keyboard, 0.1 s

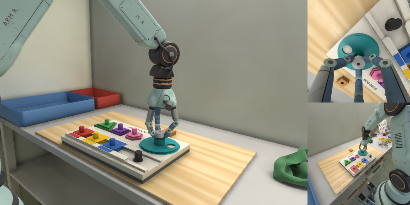R 29 265 677, -1 100 1, -95 -1 32, 26, tips 0 -21 146, 18 10 146, -18 11 146. Base. Camera 1130, 1 24 97, 100 -3 0

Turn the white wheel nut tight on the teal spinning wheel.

> e12 x15 index 1 0 1
